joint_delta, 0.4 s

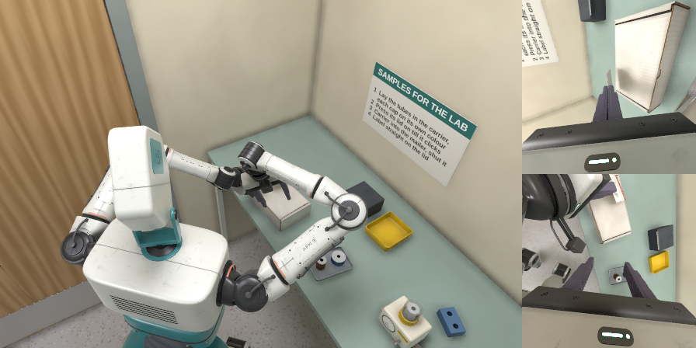R joints 130 44 -100 117 -75 101 46, 409 -219 259, 27 -22 -94, 36 -88 31, 72. L joints 113 -1 -119 89 -131 42 3, 602 -149 165, 73 -40 -56, -48 27 -83, 0. Torso joints 316. Base. Camera -383 -380 1196, 68 18 -71, 25 -97 0

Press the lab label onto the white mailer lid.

R384470467226466449134457 L482519498523449418470500 B500500500
